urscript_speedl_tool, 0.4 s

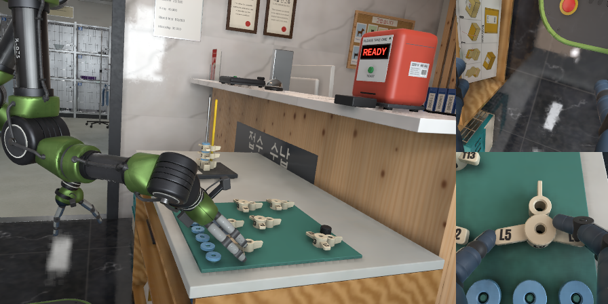R 43 349 732, 67 71 23, 39 -8 -92, 71, tips 0 -44 145, 12 29 145, -12 58 146. L -482 570 1210, 22 97 11, -87 24 -42, 126, tips 0 75 145, 12 -74 147, -12 -74 147. Base. Camera 1118, 2 21 98, 100 -9 0

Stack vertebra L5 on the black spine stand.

speedl(in_tool([0.092, -0.022, -0.082, 0.00, 0.00, 0.00]), a=5) # right
rq_move(142) # right
set_thumb([0.000, 0.000, 0.000]) # right
set_index([0.000, 0.000, 0.000]) # right
set_middle([0.000, 0.000, 0.000]) # right
speedl(in_tool([0.000, 0.000, 0.000, 0.00, 0.00, 0.00]), a=5) # left
rq_move(0) # left
set_thumb([0.000, 0.000, 0.000]) # left
set_index([0.000, 0.000, 0.000]) # left
set_middle([0.000, 0.000, 0.000]) # left
set_base([0.000, 0.000, 0.000])
